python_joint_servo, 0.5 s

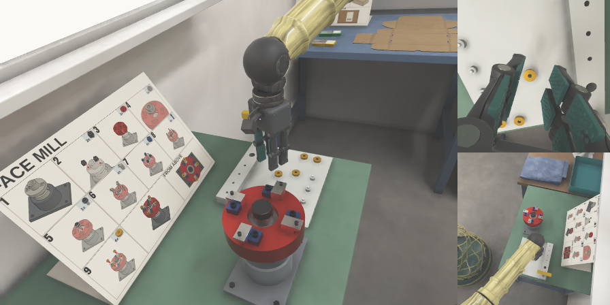R joints 109 33 63 98 -76 -73 10, 771 -100 79, 0 -1 -100, 76 -65 1, 32. Torso joints 569. Base. Camera 658 435 522, 30 -73 -61, -95 -28 -14
arm.servo_j([1.901, 0.572, 1.104, 1.711, -1.329, -1.268, 0.176])
arm.gripper.move(0.032)
torso.move(0.569)
base.move(0.000, 0.000, 0.000)

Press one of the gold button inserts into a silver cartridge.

arm.servo_j([1.865, 0.567, 1.091, 1.709, -1.360, -1.233, 0.188])
arm.gripper.move(0.031)
torso.move(0.571)
base.move(0.000, 0.000, 0.001)
